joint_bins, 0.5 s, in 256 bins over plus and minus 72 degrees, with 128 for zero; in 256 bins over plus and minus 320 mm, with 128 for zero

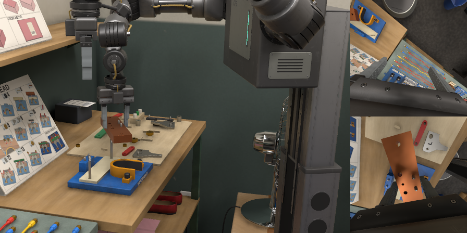R joints 90 23 -110 105 -71 -5 73, 483 -164 155, 0 0 -100, -99 -15 0, 58. L joints 128 25 -128 88 -72 35 147, 573 272 421, 0 0 -100, 0 100 0, 110. Torso joints 865. Base. Camera 580 1498 665, -17 -95 -28, -99 16 3

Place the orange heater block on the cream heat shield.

130 112 127 105 130 137 164 111 128 128 128 128 128 128 128 255 127 128 128 128
